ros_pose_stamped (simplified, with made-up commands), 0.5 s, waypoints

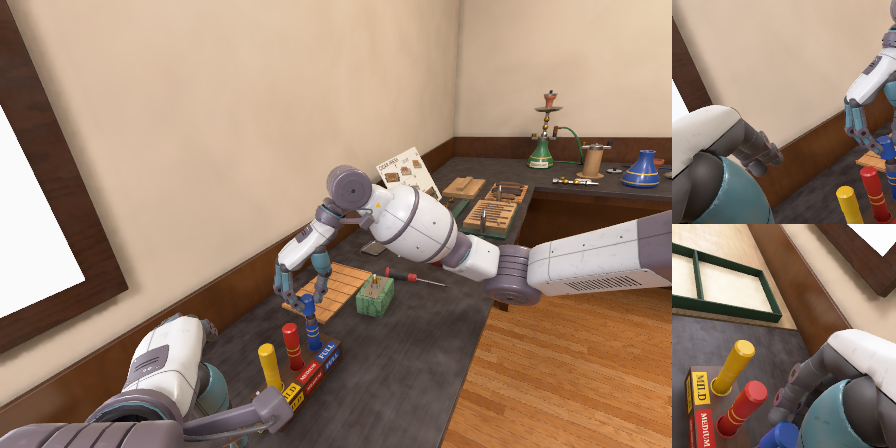R 746 -35 185, 0 1 -100, 59 81 1, 19, tips 21 39 153, 34 78 154, 8 79 154. L 646 228 264, 27 -37 -89, -86 32 -40, 119, tips 22 14 152, 30 -130 154, 6 -130 154. Base. Camera 327 346 592, 59 -70 -40, -79 -61 -10
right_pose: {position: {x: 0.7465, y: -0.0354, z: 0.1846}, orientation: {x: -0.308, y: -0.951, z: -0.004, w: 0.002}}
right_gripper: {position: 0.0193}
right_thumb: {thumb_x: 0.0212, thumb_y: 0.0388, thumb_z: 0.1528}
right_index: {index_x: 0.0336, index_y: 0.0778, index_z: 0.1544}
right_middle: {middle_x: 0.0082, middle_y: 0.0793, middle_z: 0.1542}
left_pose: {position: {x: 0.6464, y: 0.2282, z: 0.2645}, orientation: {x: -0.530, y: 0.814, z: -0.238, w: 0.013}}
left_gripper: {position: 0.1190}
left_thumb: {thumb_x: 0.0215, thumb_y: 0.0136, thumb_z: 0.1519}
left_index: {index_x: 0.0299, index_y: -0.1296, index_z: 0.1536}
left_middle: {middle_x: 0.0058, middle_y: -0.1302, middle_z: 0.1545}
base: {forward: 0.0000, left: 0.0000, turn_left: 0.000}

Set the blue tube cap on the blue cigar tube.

right_pose: {position: {x: 0.7456, y: -0.0361, z: 0.1570}, orientation: {x: -0.308, y: -0.951, z: -0.007, w: 0.005}}
right_gripper: {position: 0.0044}
right_thumb: {thumb_x: 0.0235, thumb_y: 0.0590, thumb_z: 0.1464}
right_index: {index_x: 0.0318, index_y: 0.0676, index_z: 0.1511}
right_middle: {middle_x: 0.0080, middle_y: 0.0695, middle_z: 0.1503}
left_pose: {position: {x: 0.6465, y: 0.2282, z: 0.2646}, orientation: {x: -0.530, y: 0.814, z: -0.238, w: 0.013}}
base: {forward: 0.0000, left: -0.0001, turn_left: 0.000}
